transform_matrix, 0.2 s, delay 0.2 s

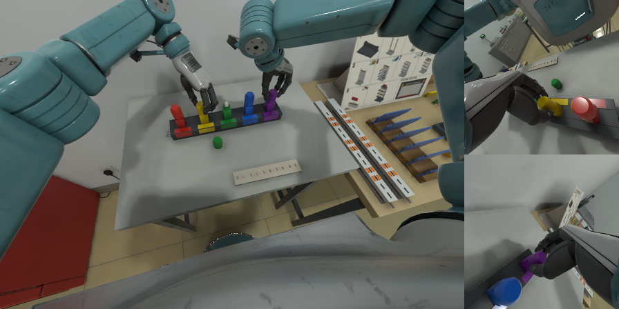R 552 -240 93, 0 0 -100, 30 -95 0, 26, tips 15 26 125, 24 66 125, 6 67 126. L 553 -16 93, 1 1 -100, 76 65 1, 26, tips 15 -25 124, 24 -67 126, 6 -66 125. Base. Camera 186 -16 423, 48 -12 -87, -25 -97 0
right matrix: 0.954 0.299 -0.002 0.552 0.299 -0.954 0.003 -0.240 -0.001 -0.004 -1.000 0.093; gripper: 0.026; thumb: 0.015 0.026 0.125; index: 0.024 0.066 0.125; middle: 0.006 0.067 0.126
left matrix: -0.651 0.759 0.009 0.553 0.759 0.651 0.008 -0.016 0.000 0.012 -1.000 0.093; gripper: 0.026; thumb: 0.015 -0.025 0.124; index: 0.024 -0.067 0.126; middle: 0.006 -0.066 0.125
base: 0.000 0.000 0.000

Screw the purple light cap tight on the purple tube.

right matrix: 0.814 0.581 -0.003 0.552 0.581 -0.814 0.003 -0.241 -0.001 -0.004 -1.000 0.093; gripper: 0.034; thumb: 0.015 0.022 0.125; index: 0.024 0.072 0.125; middle: 0.006 0.071 0.126
left matrix: -0.846 0.533 0.006 0.555 0.533 0.846 0.011 -0.015 0.000 0.012 -1.000 0.093; gripper: 0.035; thumb: 0.015 -0.023 0.124; index: 0.024 -0.071 0.126; middle: 0.006 -0.072 0.125
